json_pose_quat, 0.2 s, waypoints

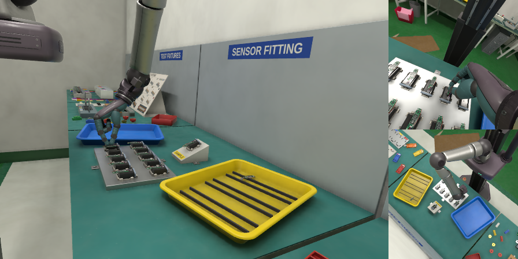R 277 -1 862, 4 -26 -97, -100 6 -6, 0, tips 14 41 124, 16 54 125, 6 45 63, -10 43 56, -22 42 51. Base. Camera 161 -777 1096, 46 86 -23, 89 -46 7
{"arm": {"position": [0.277, -0.001, 0.862], "rotation": [0.072, 0.677, -0.724, 0.110], "gripper": 0.000, "thumb": [0.014, 0.041, 0.124], "index": [0.016, 0.054, 0.125], "middle": [0.006, 0.045, 0.063], "ring": [-0.010, 0.043, 0.056], "little": [-0.022, 0.042, 0.051]}, "base": [0.000, 0.000, 0.000]}

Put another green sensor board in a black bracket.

{"arm": {"position": [0.276, 0.001, 0.859], "rotation": [0.070, 0.675, -0.726, 0.107], "thumb": [0.015, 0.048, 0.122], "index": [0.017, 0.048, 0.123], "little": [-0.022, 0.042, 0.052]}}
